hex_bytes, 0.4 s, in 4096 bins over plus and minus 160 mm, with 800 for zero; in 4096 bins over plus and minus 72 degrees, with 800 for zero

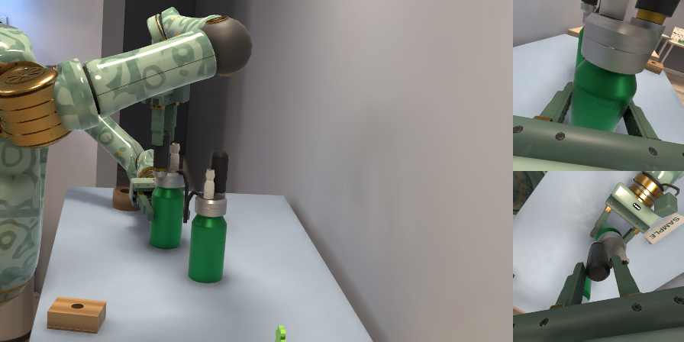R -153 366 1627, 0 100 1, 36 -1 93, 38. L -135 528 1641, 35 19 -92, -94 0 -35, 65. Base. Camera 1457, 2 25 97, 100 -9 0

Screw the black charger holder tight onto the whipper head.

81F80B7FA80A807247A778017FC8007877F781F801800800800
